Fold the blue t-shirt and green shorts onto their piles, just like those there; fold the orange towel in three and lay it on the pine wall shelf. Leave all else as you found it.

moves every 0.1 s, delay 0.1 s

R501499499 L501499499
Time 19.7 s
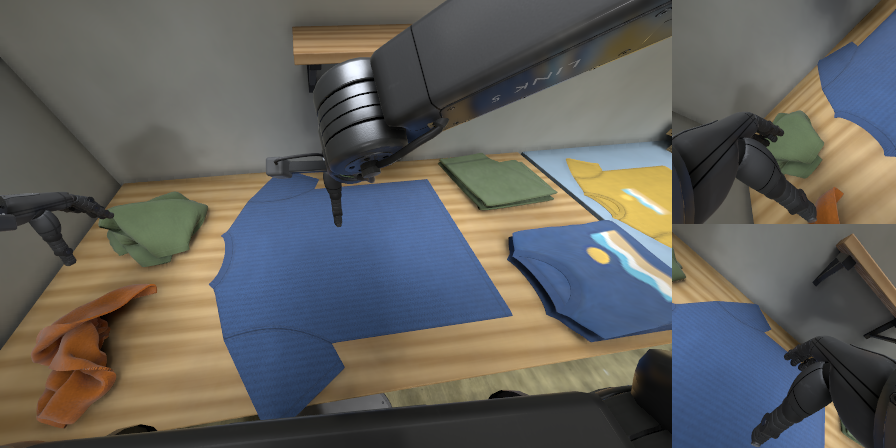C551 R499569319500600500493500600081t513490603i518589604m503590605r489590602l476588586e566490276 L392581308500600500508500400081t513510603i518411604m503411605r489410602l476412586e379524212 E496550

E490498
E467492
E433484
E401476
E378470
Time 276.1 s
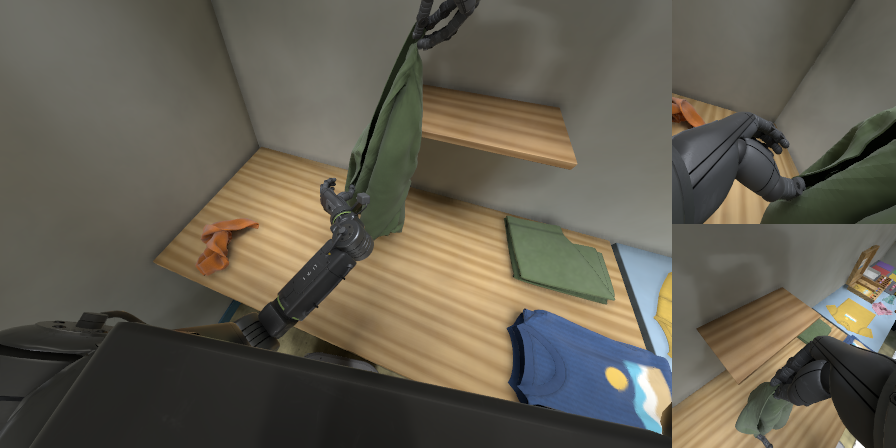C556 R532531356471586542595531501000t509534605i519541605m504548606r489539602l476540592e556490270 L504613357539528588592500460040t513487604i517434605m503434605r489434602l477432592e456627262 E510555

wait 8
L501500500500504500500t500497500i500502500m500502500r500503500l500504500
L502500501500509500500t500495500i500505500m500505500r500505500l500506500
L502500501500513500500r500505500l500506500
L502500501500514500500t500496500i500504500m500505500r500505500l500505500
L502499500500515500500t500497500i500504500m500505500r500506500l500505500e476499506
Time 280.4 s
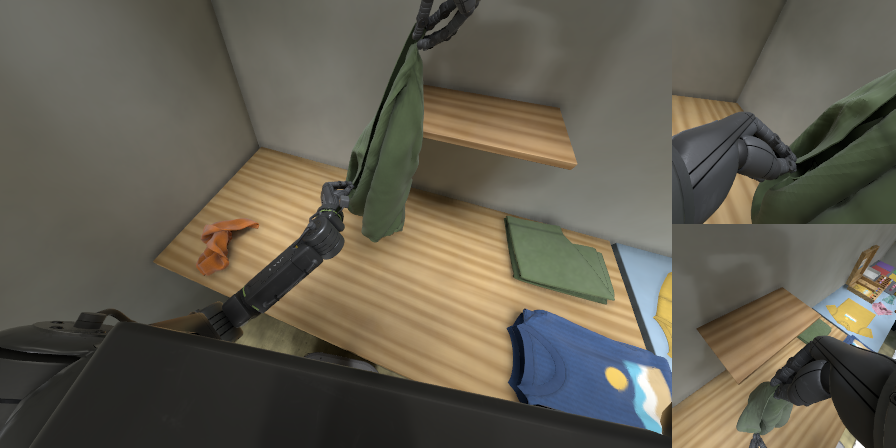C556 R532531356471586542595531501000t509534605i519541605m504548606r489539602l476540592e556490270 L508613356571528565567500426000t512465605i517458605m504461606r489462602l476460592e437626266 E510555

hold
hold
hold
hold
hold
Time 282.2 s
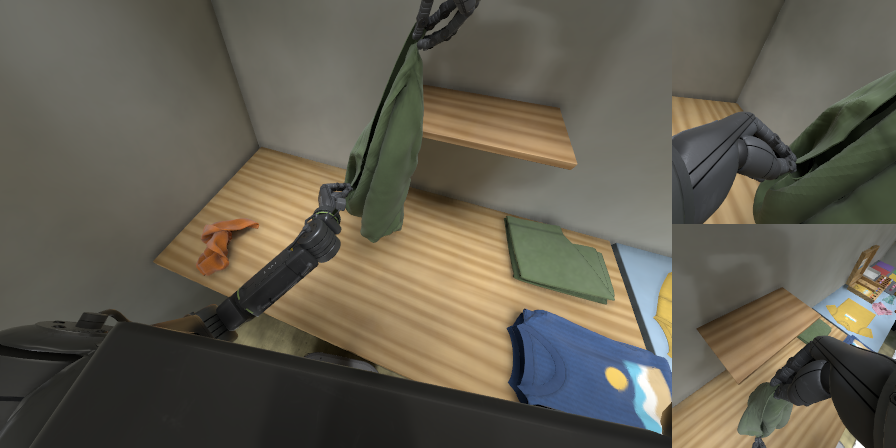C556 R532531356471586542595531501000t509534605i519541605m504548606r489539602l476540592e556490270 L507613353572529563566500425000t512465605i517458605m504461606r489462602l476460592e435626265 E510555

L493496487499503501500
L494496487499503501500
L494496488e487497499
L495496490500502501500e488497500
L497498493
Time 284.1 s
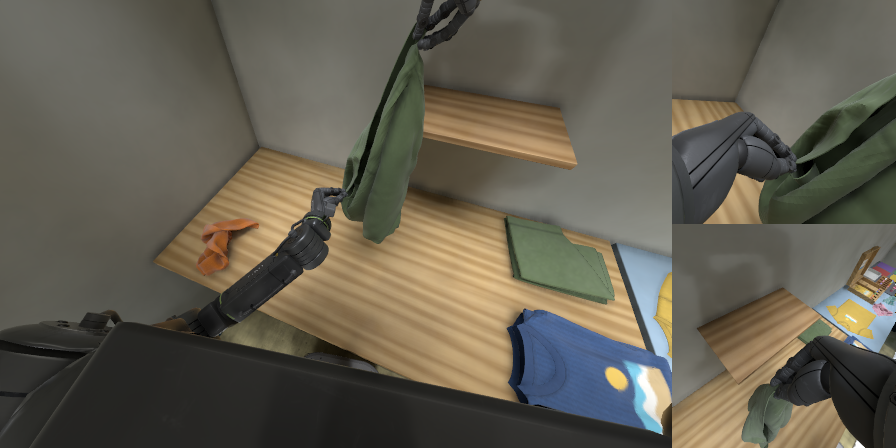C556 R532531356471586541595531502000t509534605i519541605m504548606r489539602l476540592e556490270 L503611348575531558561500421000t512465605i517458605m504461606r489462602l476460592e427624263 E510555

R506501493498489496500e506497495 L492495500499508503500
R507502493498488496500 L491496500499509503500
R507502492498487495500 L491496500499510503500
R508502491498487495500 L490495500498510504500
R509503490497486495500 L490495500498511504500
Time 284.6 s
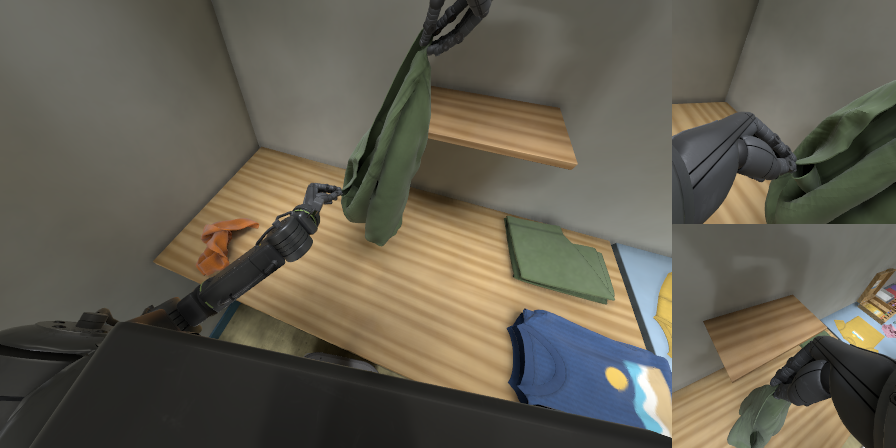C556 R535532354471589534595525517000t509534605i519541605m504548606r489539602l476540592e560489267 L500609348580536548551501414000t512465605i517458605m504461606r489462602l476460592e418620267 E510555

R510503490497485494500 L489495500498512504500
R511504489497484494500 L490494499498513504500
R511504488497483494500e525503497 L490493499499513505500
R512505487496482494500e527505497 L491493499498513505500
R513506487496481493500 L492492499498514505500
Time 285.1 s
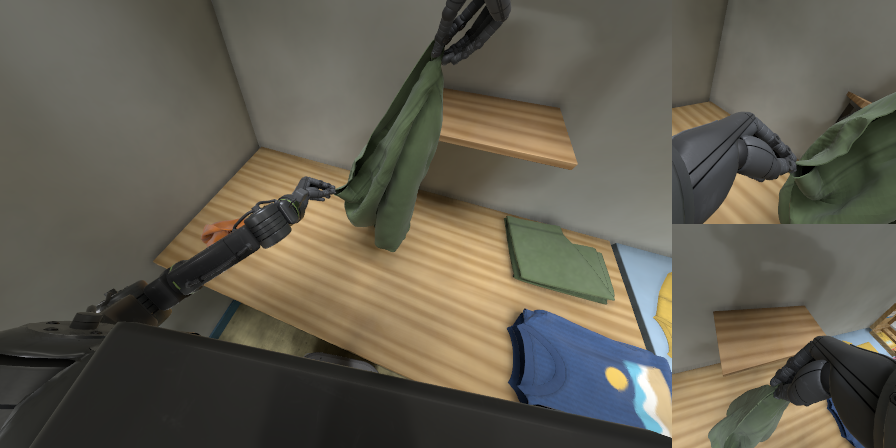C556 R539534350472593524591518538000t509534605i519541605m504547606r489539602l476540592e567488264 L496607348585542532535502406000t512465605i517458605m504461606r489462602l476460592e406610272 E510555

R514506486496481493500 L493491499498515505500
R515506485496480493500 L494490498498515505500
R515507484497480493500 L495489498498515506500t505476487
R516508482498480493500 L496487497500514507500
R517509481500481493500 L498486496502514509500t502496499i500501500m500499499r500496500l500496500
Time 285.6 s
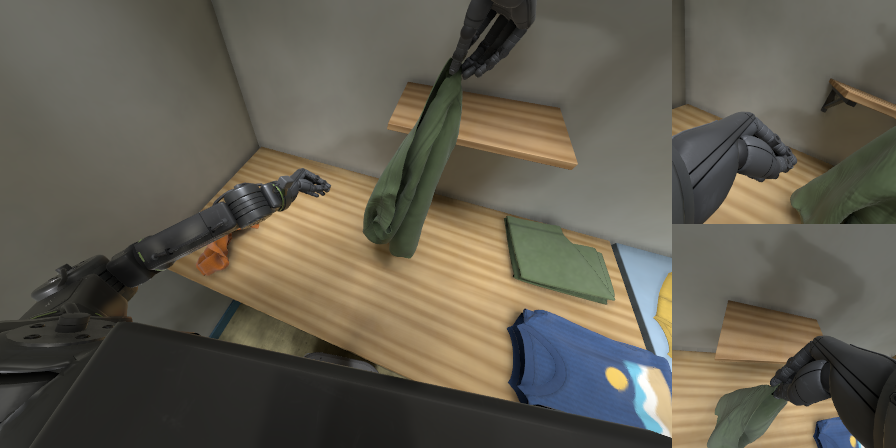C556 R545537344477597511578511561000t509535605i519541605m504547606r489539602l476540592e578490261 L493604347586549513514500401000t511460603i517461604m504461606r489462602l476460592e396597278 E510555

R519509479501482493500t507528486 L499485495503513511500t502497499
R520510478501482493500 L500483495503513512500
R521512476501482493500e537514483 L501482495504513512500t502498500i499503499m500500499e496471516
R522513475502481493500e542521484 L502481495504513512500t501500500i500502499m499499500
R522513475502481493500e545527484 L503480495504513512500t501502500i500501500
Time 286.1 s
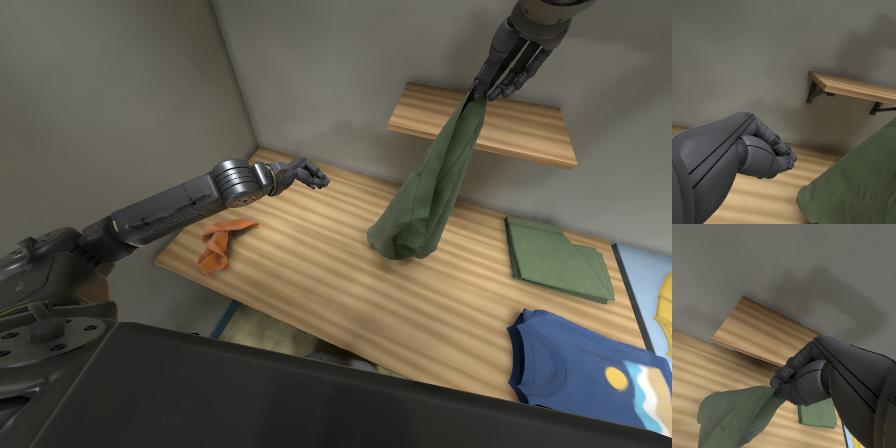C556 R553542336485599507560503580000t509535604i519541605m504547606r489539602l476540592e591492253 L492598345578562500495506400000t511461604i518457606m504459605r489458602l476456592e392585285 E510555

R523513474502481493500e542528482 L503479495504513513500t500503500m499498501
R523512474501481493500e540531481 L503477494504513513500
R522512474501482493500e538533480 L503477494504513512500t501501500i500501500m500499500
R521511476502482494500 L504477494504513512500t501500500
R520511477502483494500 L504477495505512511500t501499499
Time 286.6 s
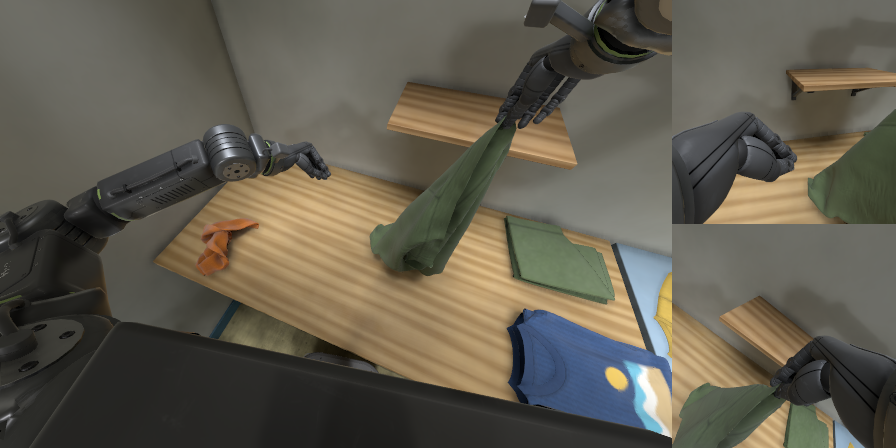C556 R562548326493599507536496593000t509535604i519541605m504547606r489538602l476540592e608504245 L493590343565575490475508403000t511463604i518457606m503458606r489458602l476456592e392575291 E510555

R519509478502485495500e528533479 L505477495506510511500t501498499i500502500
R518508478502489497500e525535481 L506476494507508511500
R518507479502491498500 L507476493507507510500
R518507481502492498500 L509476492507507510500
R516507482502492498500 L510476492507506509500
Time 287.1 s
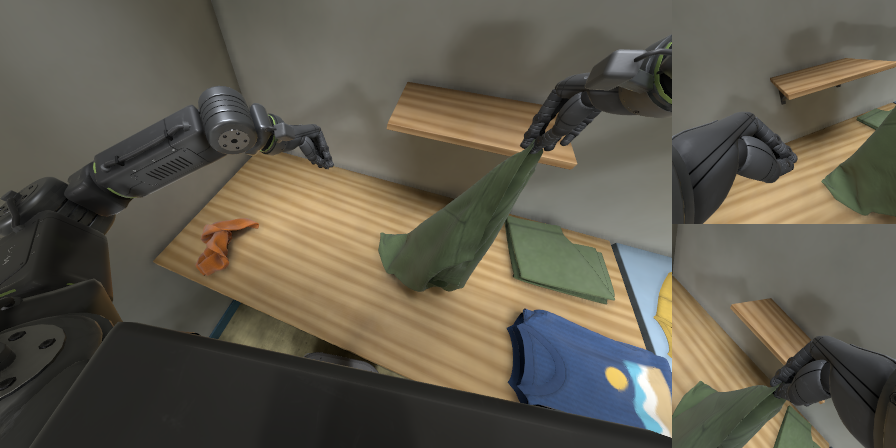C556 R570552317497599510517491598000t509535604i519541605m504547606r489538602l476540592e620519236 L495581341551586489461512409000t511462603i519458605m503458606r489458602l476456592e396570297 E510555

R515506482502493498500e515533482 L511476492508506509500t500499499
R515505483502493498500 L512476492507506508500i501500500m500501500
R514505483502494499500 L512476491507506508500e516480516
R514505485502494499500 L512477491506505508500e515473515
R512504485502494499500 L512478491506505507500e511470512
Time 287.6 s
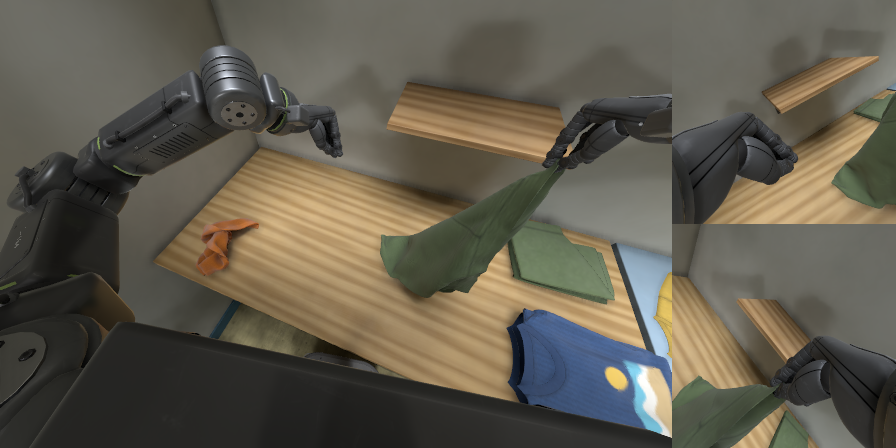C556 R577556311498599513507487599000t509535604i519540605m504547606r489538602l476540592e626533228 L500571338539592495452515414000t511463603i519459605m503458606r489458602l476456592e402565304 E510555

R511503486502494498500 L512479492506504507500e511468511
R510503487502494498500 L511479492506504506500e512470510
R509503488502495499500 L511480492505504506500e513469508
R509502489502495499500 L510481493505504506500e511470506
R508501490501496499500 L509483493504504505500e510472504
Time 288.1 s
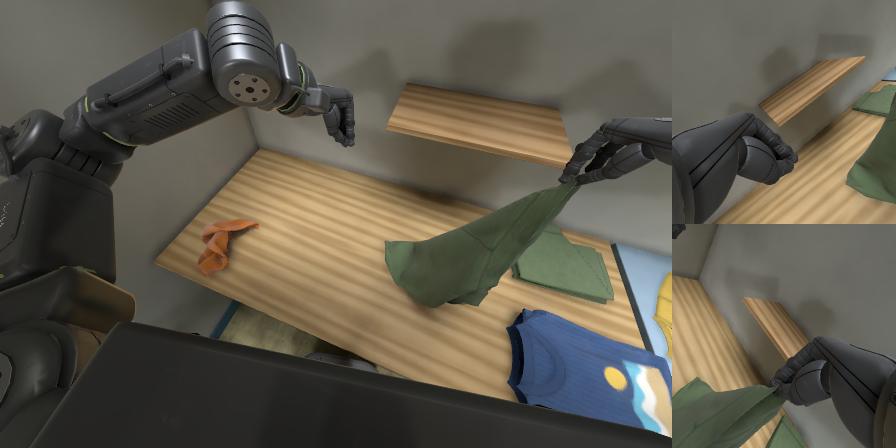C556 R582558306499599516499484599000t509535604i519540605m504547606r489538602l476540592e628544221 L505563336529596500445517418000t511463603i520459605m503458606r489458602l476456592e407552309 E510555

R507501491501496499500 L508485494504503505500m500501499e511477504
L505489495i499500500e506484502
Le505493502
R499499498
hold
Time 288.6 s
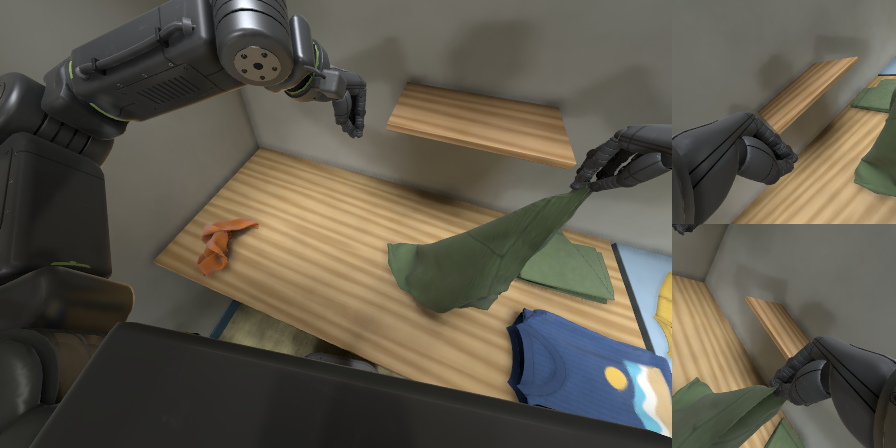C556 R585558304499599517494483598000t509535604i519540605m504547606r489538602l476540592e628550218 L507558334524597503441517421000t511463603i519458605m502459605r489458602l476456592e410543310 E510555

hold
hold
hold
hold
R498498499
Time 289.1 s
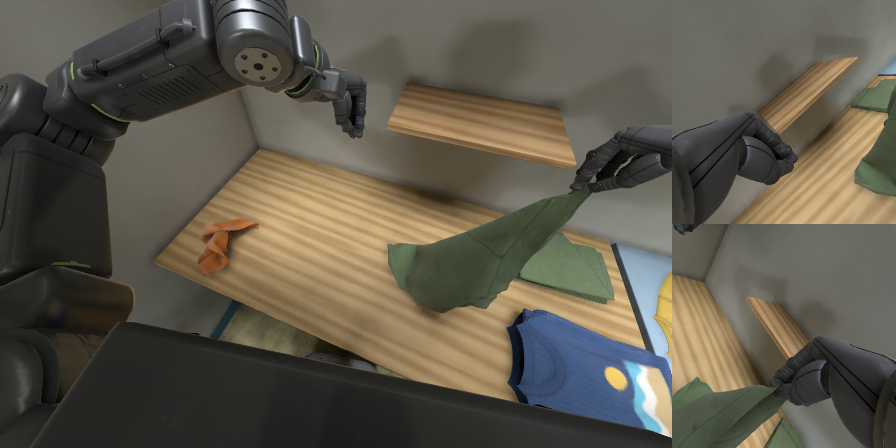C556 R585558303499599517494483598000t509535604i519540605m504547606r489538602l476540592e628550218 L507558334524597503441517421000t511463603i519458605m502459605r489458602l476456592e411543310 E510555

hold
hold
hold
hold
hold
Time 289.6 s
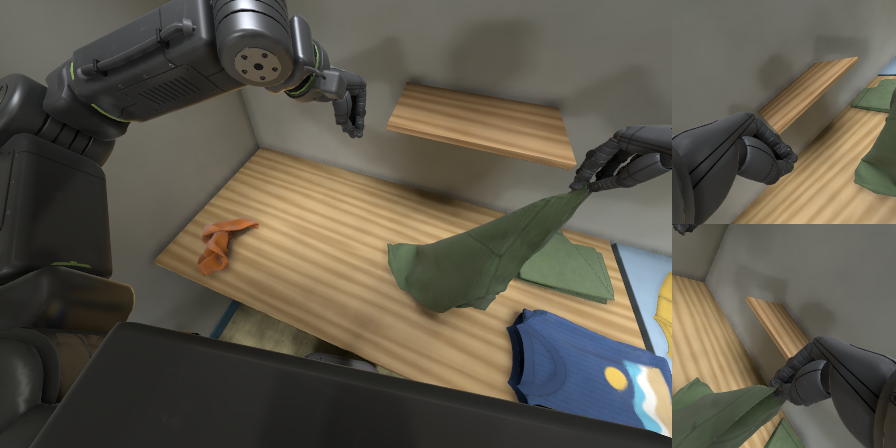C556 R584558303499599517494483598000t509535604i519540605m504547606r489538602l476540592e628550218 L507558334524597503441517421000t511463603i519458605m502459605r489458602l476456592e411543310 E510555

hold
hold
hold
hold
Lm501501500
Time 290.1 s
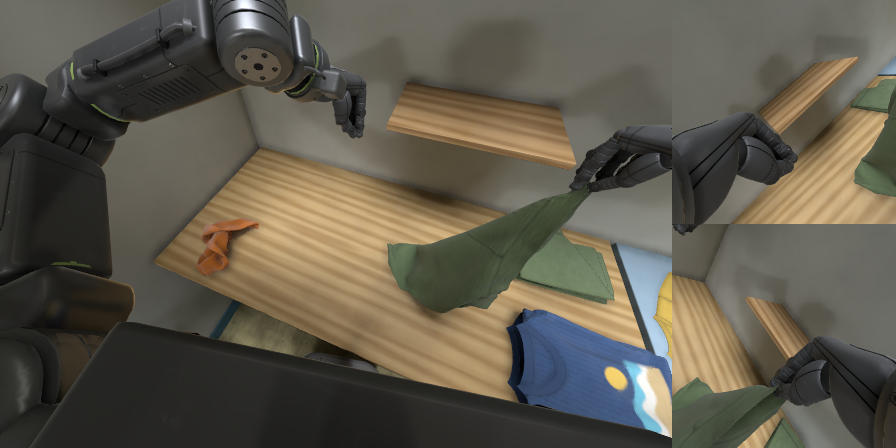C556 R584558303499599517494483598000t509535604i519540605m504547606r489538602l476540592e628550218 L507558334524597503441517421000t511463603i519458605m502459605r489458602l476456592e411543310 E510555

hold
hold
hold
hold
hold
hold
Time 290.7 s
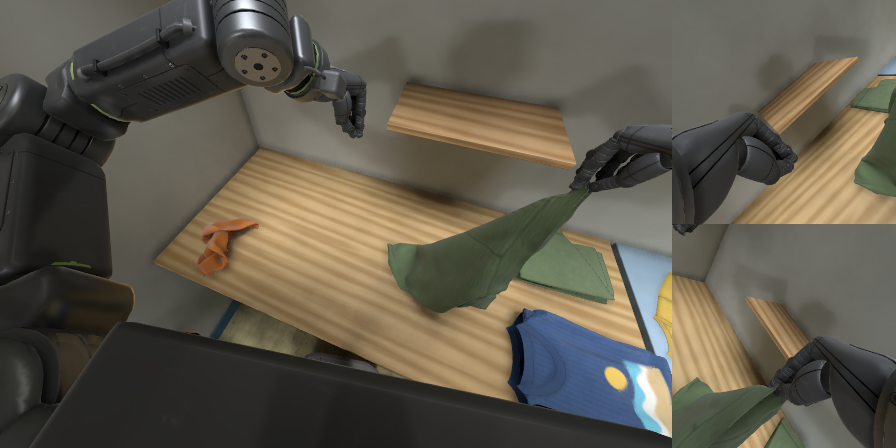C556 R584558303499599517494483598000t509535604i519540605m504547606r489538602l476540592e628550218 L507558334524597503441517421000t511463603i519458605m503459606r489458602l476456592e411543310 E510555

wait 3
R499499498 L499500499m500500499
R499504498e500505500 L499505499t501499499e500505500
R499512498e500513501 L499513499e500513500
R499521499e500521501 L498522499m500501500e500523500
R499528499e500527500 L498529499e499529500
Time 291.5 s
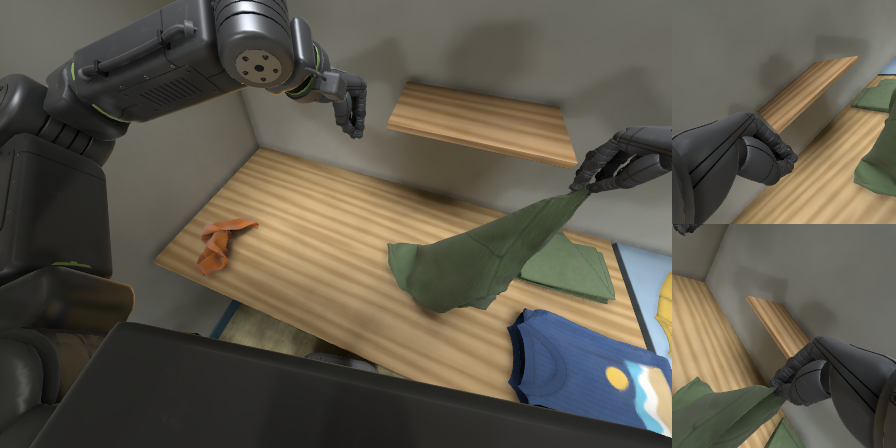C556 R585559303499599517494483598000t509535604i519540605m504547606r489538602l476540592e628551218 L507559334524597503441517421000t511463602i519458605m503458605r489458602l476456592e411544310 E510555

R498531499e500528499 L499532499e499531500
R498528499e500526500 L499528499e500528500
R498526498e500525500 L499526498e500527500
R499524498e500525500 L498525498e500526500
R499524498e500525501 L499525498e500526500
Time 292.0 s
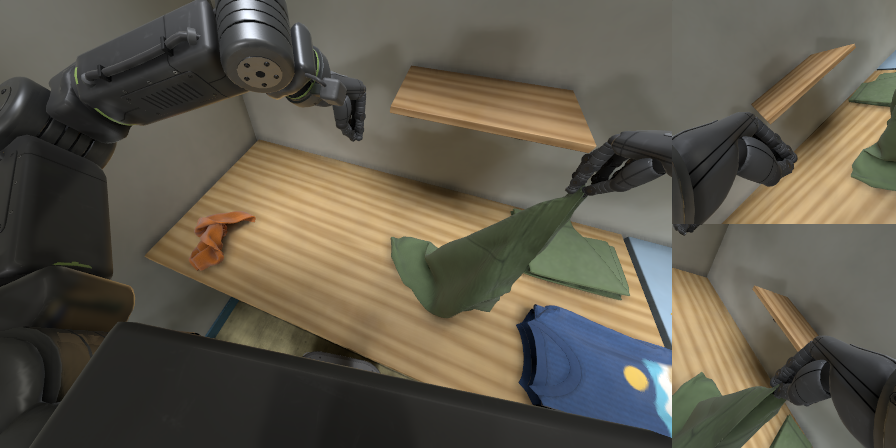C556 R584560303499599517494483598000t509535604i519540605m504547606r489538602l476540592e628550217 L507560334524597503441517421000t511463602i519458605m503459605r489458602l476456592e410544310 E510555

R499525499e500525501 L499526499e500527500
R499523499e500524502 L499523499e501525500
R499517499e500520503 L499517499m500501499e501521500
R499508499
hold
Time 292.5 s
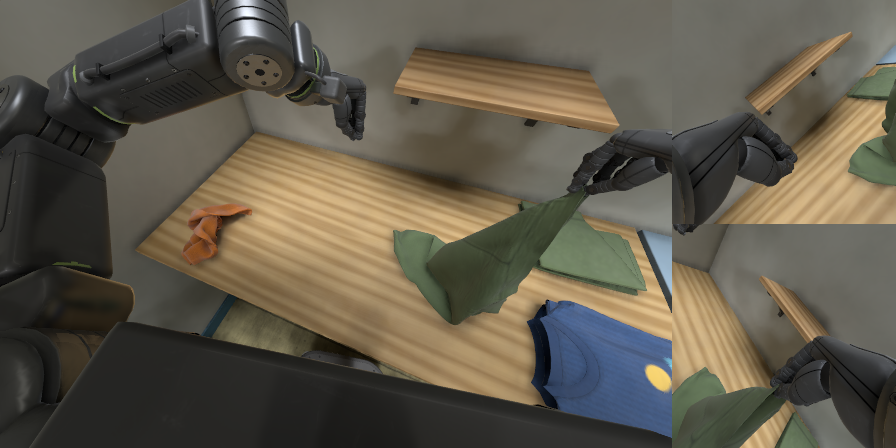C556 R585559303499599517494483598000t509535604i519540605m504547606r489538602l476540592e628550218 L507559334524597503441517421000t511463602i519458605m503459605r489458602l476456592e410543310 E510555

hold
hold
hold
hold
hold
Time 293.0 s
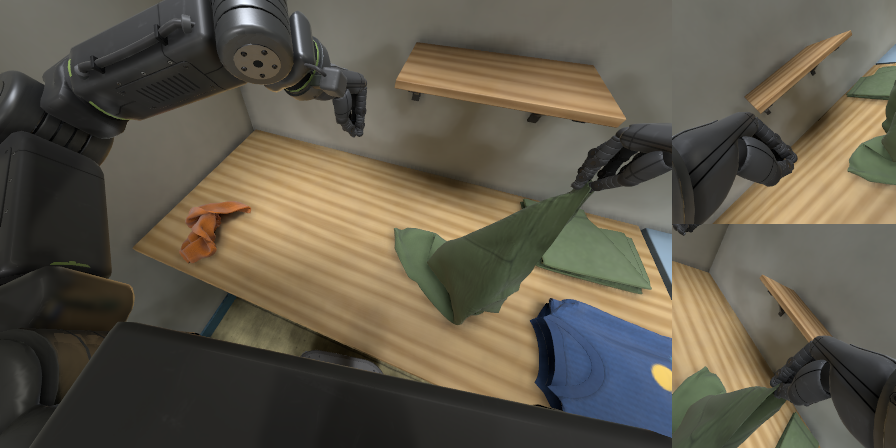C556 R585558303499599517494483598000t509535604i519540605m504547606r489538602l476540592e628549218 L507558334524597503441517421000t511463602i519458605m503459605r489458602l476456592e411543310 E510555

hold
hold
hold
hold
hold
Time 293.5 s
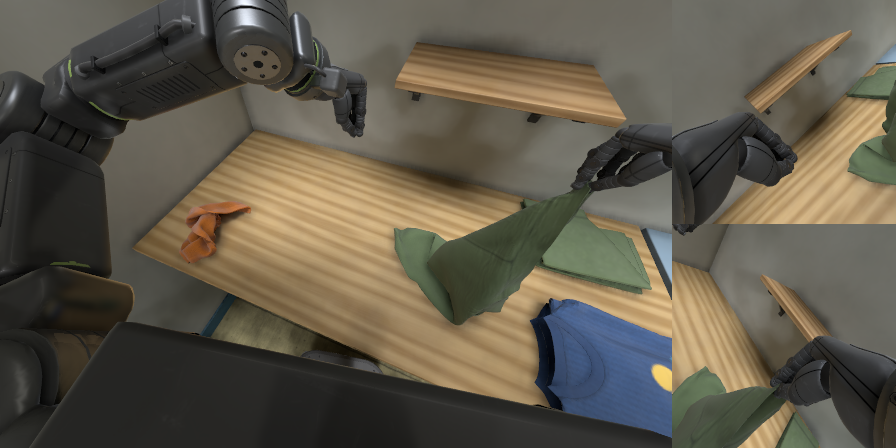C556 R585558303499599517494483598000t509535604i519540605m504547606r489538602l476540592e628549218 L507558334524597503441517421000t511463602i519458605m503459605r489458602l476456592e411543310 E510555

hold
hold
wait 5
R498503499 L499504499t500499500i501500500
R498507500500501500500 L500508498500499501500t500508502i501491502m500492501r499491502l498492502e501497500
R498511500500502500500 L501512497500498502500t500524503i502478503m499477503r499479502l498479502e502494500
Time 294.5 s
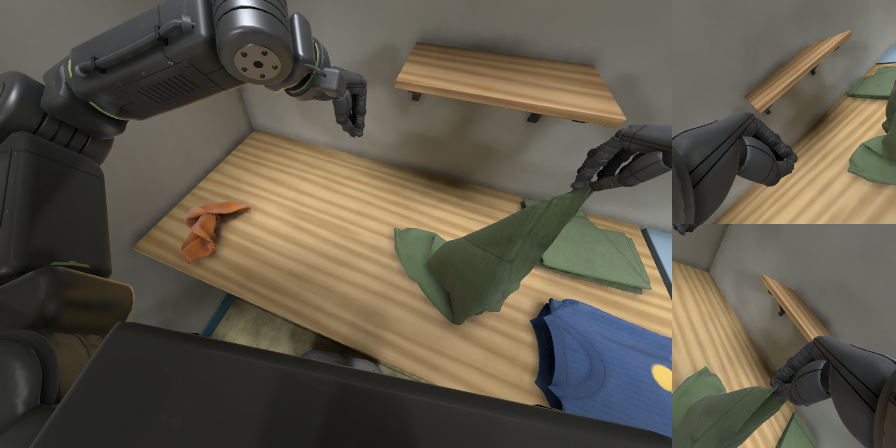C556 R585558303499599517494483598000t509535604i519540605m504547606r489538602l476540592e628549218 L507558334524597503441517421000t511463602i519458605m503459605r489458602l476456592e411543310 E510555

R499512501500503500500 L502514497500498503500t500532501i500470501m499470501r499471500l501477501e503491500
R500514502499504499500 L503516496500498503500i501474499m501479499r501478499l503481499e504490500
R500516503499504499500 L504517495499497503500i499483498m501488498l502487498e506489501
R500518504499504499500 L505518494499497504500t501505500i499490498e508492503
R500520505499504500500 L505520493499497504500i498497498l500496499e511493504
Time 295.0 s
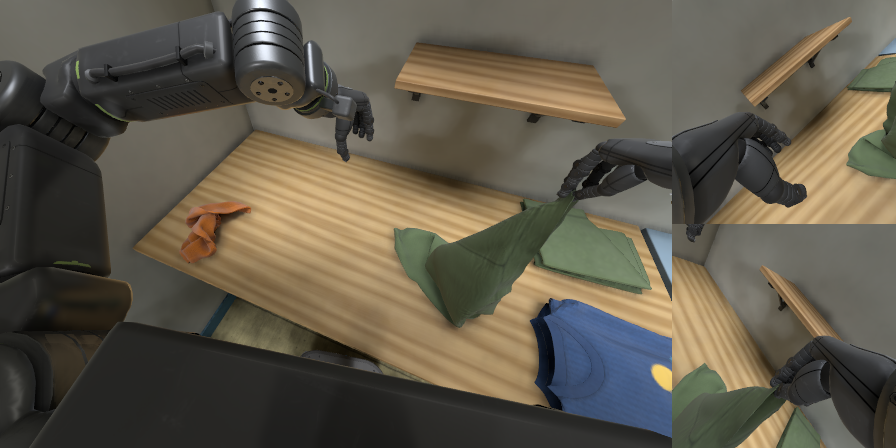C556 R585564305500599516499484599000t509535604i519540605m504547606r489538602l476540592e628550218 L509564333520598504443515419053t511494604i520429607m503429606r489428603l477429593e411540310 E510555

R501522506499504500500 L506521492499497504500e512491504
R502523507499504500500 L506522491499496504500t500499500i499502499r500499500e514493505
R503524508499504500500 L507523490499496504500t500499500e515492505
R504525509500505500500 L508524489498496503500e516492505
R505527511501505500500 L509525488497497502500e516494505
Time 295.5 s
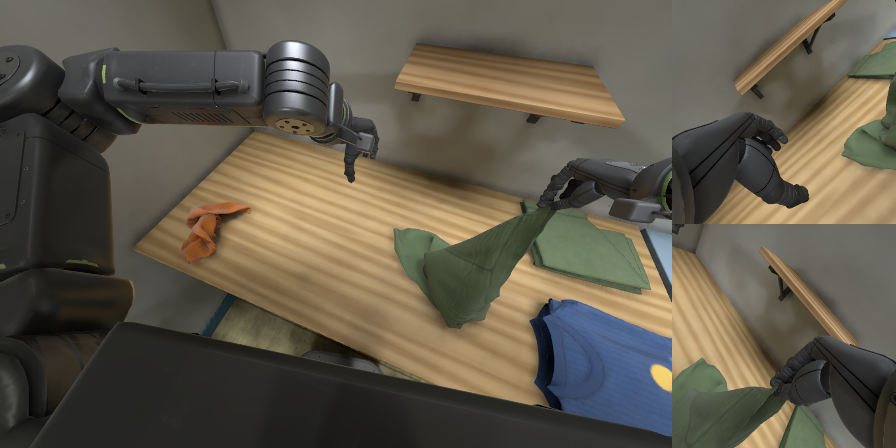C556 R586574308501599515504485599000t509535604i519540605m504548606r489538602l476540592e628551219 L511574331514599503447510416056t512495604i518426606m503427606r489427602l477425592e416537312 E510555

R506527514503505499500 L510525486496497501500
R507528516503504499500 L511525483496497500500e518500507
R509529518504504499500 L512525481496496500500e520498507
R510530520503504499500 L512525481496496500500e522498507
R511530521504505499500e500498516 L513526480496496500500e524497507
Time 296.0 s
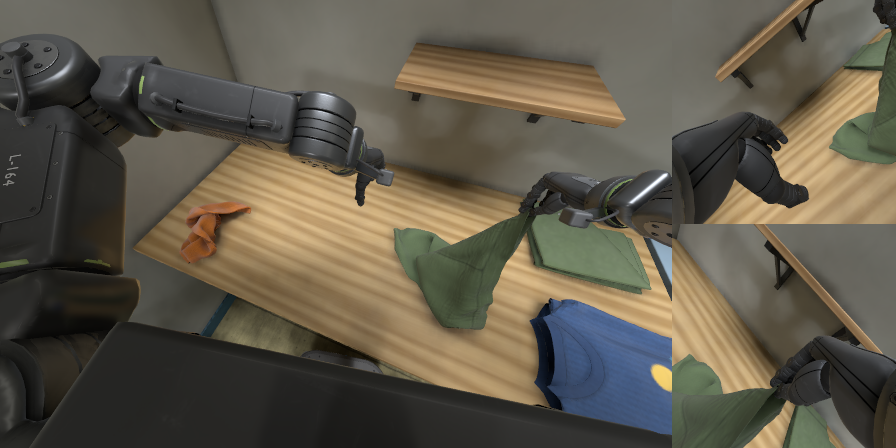C556 R589586314502599517511483598000t509535604i519540605m504548606r489538602l476540592e629551221 L516585325512599498451505413056t512495604i518426606m503427606r489426602l477425592e424535315 E510555

R511529522504504499500e500500518 L514526480496496499500e527496506
R510529522506504499500 L514527481497497499500
R511528522507503499500 L515527481498497498500
R511526522509502499500 L515528481498497498500e528510507
R511525523509501499500 L515527482499497497500e530506505
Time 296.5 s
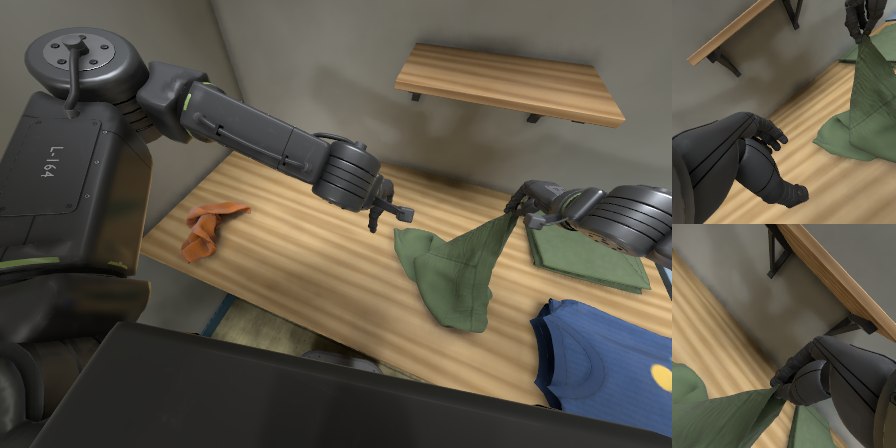C556 R594598324504597523516477596000t508535604i519540605m504548606r489538602l476540592e629550228 L522596317513599494456501410056t512495604i518426606m503427606r489426602l477425592e434535318 E510555

R511524522509501498500 L514527482499497497500e529506504
R511523521508501498500 L514526483499497497500e530505503
R511521521507501498500 L513525484499497498500e530505502
R510519520507501499500 L513523485499497498500e528507502
R509518519507501499500 L512521486e524512502
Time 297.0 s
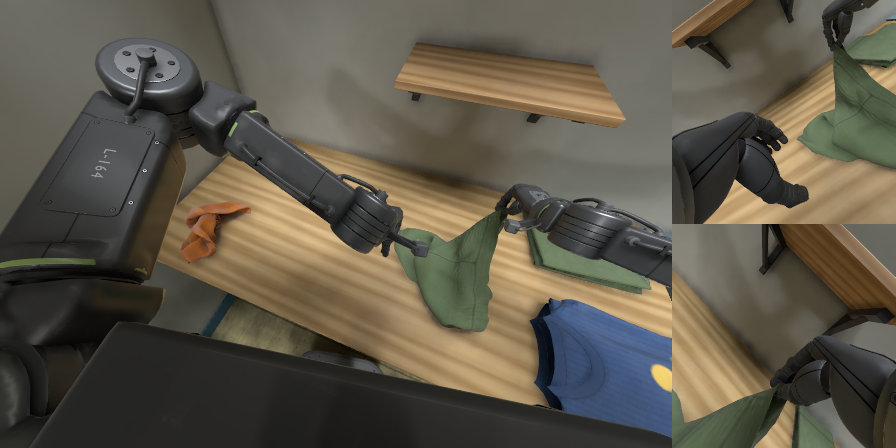C556 R599609334507594534517465592000t508535604i519540605m504548606r489538602l476540592e628552235 L529607310517598493460500408056t512495604i518426606m503427606r489426602l477425592e447538319 E510555

R508516517506501499500 L511519487499498498500e522515501
R507513515505501499500 L509517489
R504508509 L506512492
R501504504
hold
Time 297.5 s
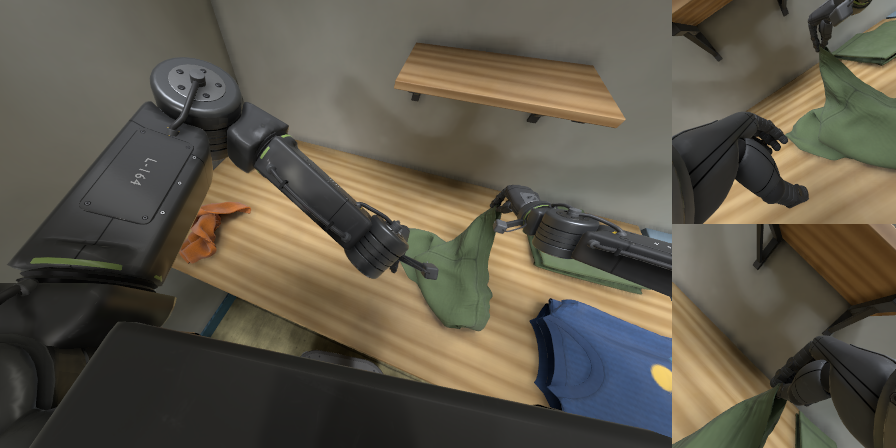C556 R603616341508591541518458589000t508535604i519540605m504548606r489538602l476540592e627554241 L534616305519598492462500407056t512495604i518426606m503427606r489426602l477425592e455543320 E510555

R499499499
hold
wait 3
R499498500 L498499500
hold
hold
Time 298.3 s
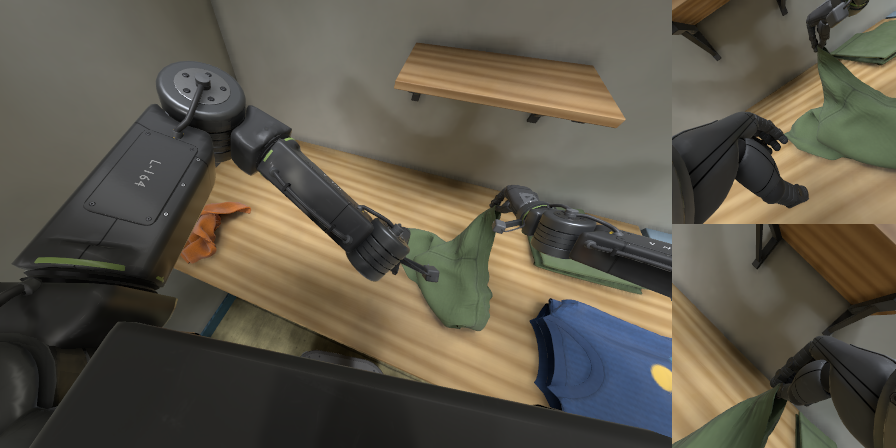C556 R603616342508591541518458589000t508535604i519540605m504548606r489538602l476540592e627554242 L534616305519598492462500407056t512495604i518426606m503427606r489426602l477425592e456544320 E510555

hold
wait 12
R498499501
R497499503 B498499498
R495499505 B497498497
R493499507501499500500 B495497496
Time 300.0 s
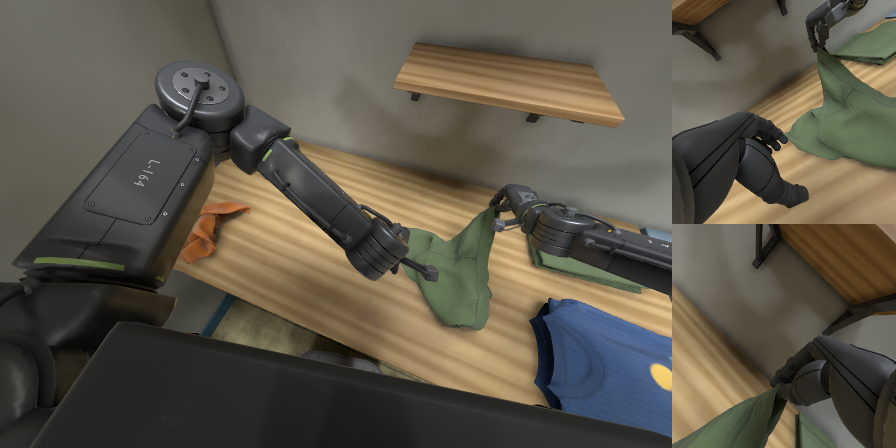C556 R603616342508591541518458589000t508535604i519540605m504548606r489538602l476540592e627554242 L534616305519598492462500407056t512495604i518426606m503427606r489426602l477425592e455543320 E510555

R491498510 B494497495
R489499514500498500500 B492496493
R486498517500498499500 B492496492
R485499519500497499500 B490495492
R483499522 B489494491
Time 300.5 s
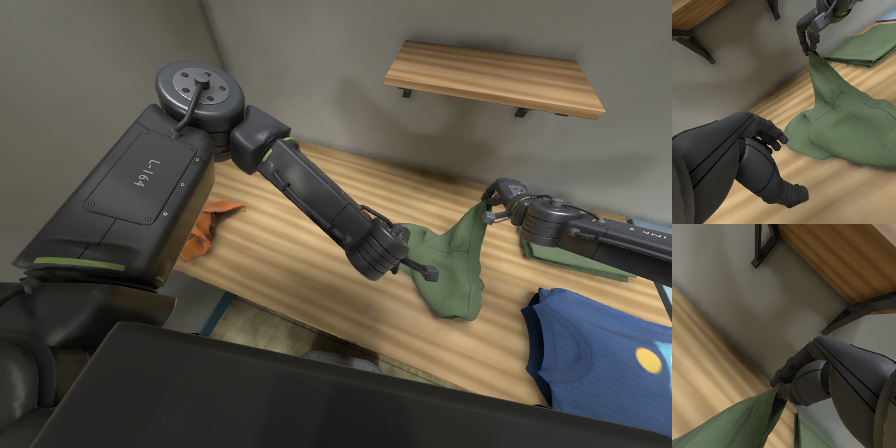C556 R599616348508591542516458589000t508535604i519540605m504548606r489538602l476540592e625554249 L534616305519598492462500407056t512495604i518426606m503427606r489426602l477425592e455543320 E510555

R482499523501497500500 B488494490
R480498524 B488494488
R479499526500497500500 B487493488
R477498528500497500500 B486492488
R476498529500496500500 L499500499 B485492487
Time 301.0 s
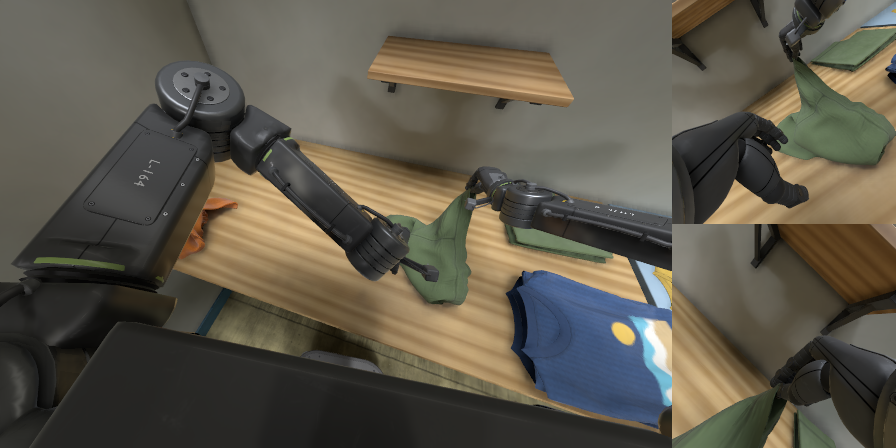C556 R591616359506591542513458590000t508535604i519540605m504548606r489538602l476540592e621554260 L534616305519598492462500407056t512495604i518426606m503427606r489426602l477425592e455543320 E510555

R475498529 B485493486
R474499529500496500500 B485493487
R474499530 B485492487
R474499530501496500500 B485492487
R475498529501497500500e476501529 B485492487
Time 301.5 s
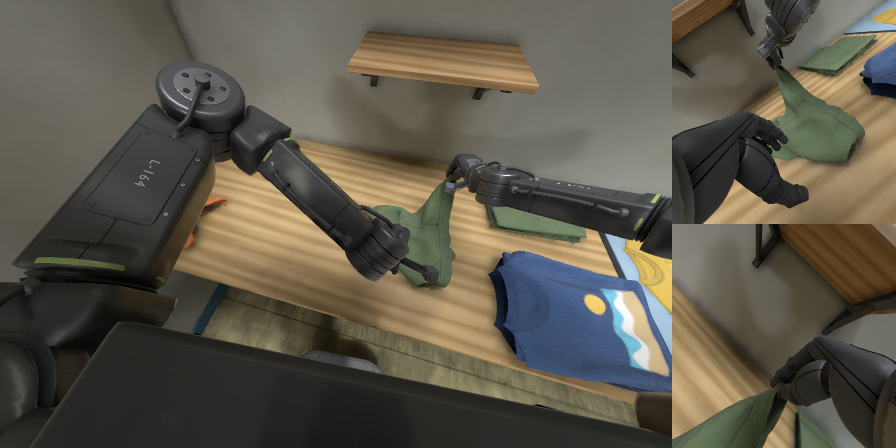C556 R582616370504591542509458590000t508535604i519540605m504548606r489538602l476540592e614555271 L534616305519598492462500407056t512495604i518426606m503427606r489426602l477425592e456543320 E510555

R474498527501496500500e475500528 B486492487
R474498526 B486493487
R475498525500497499500 B487493488
R476499524500497499500 B487493489
R477498522 B488494490
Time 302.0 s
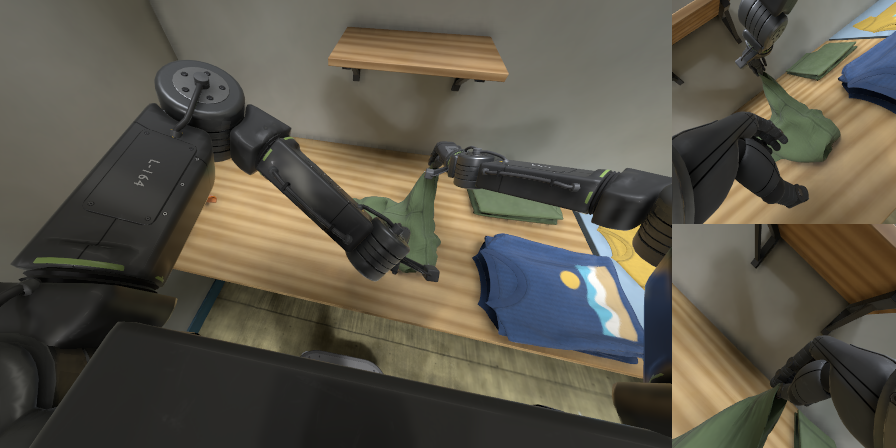C556 R572616382502591542505458591000t508535604i519540605m504548606r489538602l476540592e603555282 L534616305519598492462500407056t512495604i518426606m503427606r489426602l477425592e456543320 E510555

R480499520501498500500 B489495490
R481498518501498500500 B491495491
R482499516501498500500 B492495493
R485499513500498500500 B493496494
R487499510 B494497495
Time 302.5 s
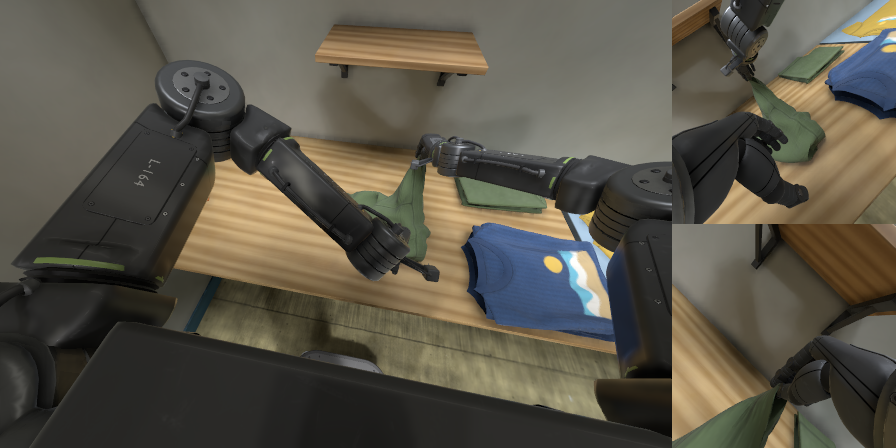C556 R563616392501591543501457591000t508535604i519540605m504548606r489538602l476540592e594556290 L534616305519598492462500407056t512495604i518426606m503427606r489426602l477425592e456543320 E510555

R490498507500499500500 B495498496
R492499505 B497499497
R495499503
hold
hold
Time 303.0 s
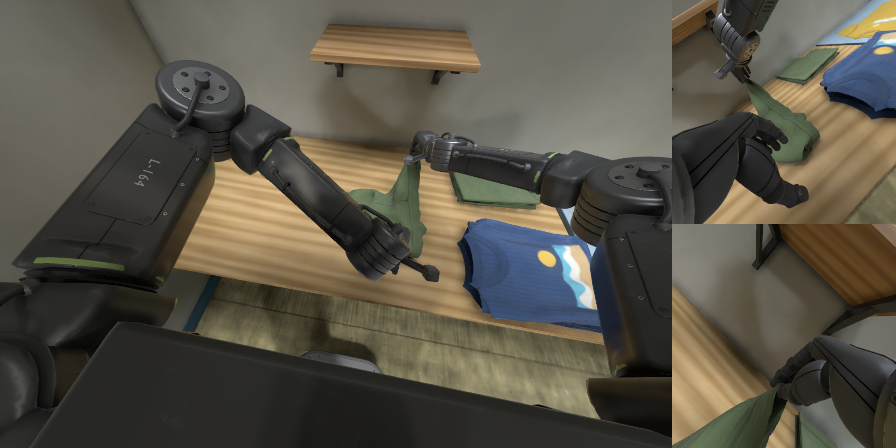C556 R560615395500591542500458591000t508535604i519540605m504548606r489538602l476540592e590556292 L534616305519598492462500407056t512495604i518426606m503427606r489426602l477425592e456543320 E510555

hold
hold
hold
E498500
E485500
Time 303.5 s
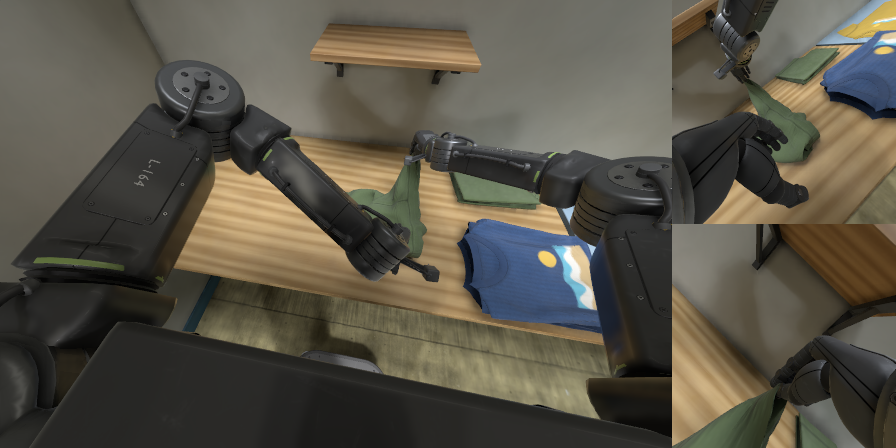C556 R560615395500591542500458591000t508535604i519540605m504548606r489538602l476540592e590556292 L534616304519598492462500407056t512495604i518426606m503427606r489426602l477425592e456543319 E510555

E468500
E457500
E464500
hold
hold
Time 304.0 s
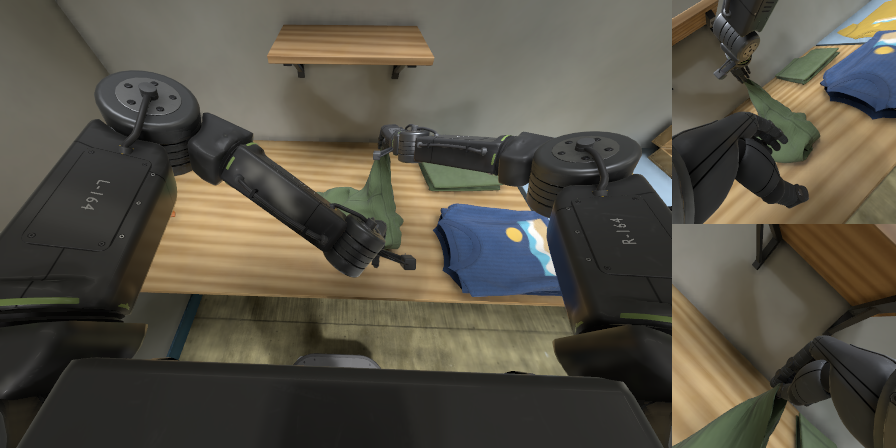C556 R534615402493591542486458589000t508535604i519540605m504548606r489538602l476540592e579556305 L522616309520598495477500403056t512495604i518426606m503427606r489426602l477425592e443543312 E501555

hold
hold
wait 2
L502506500501498500500
L505513502502497500500
L507521504503495500500
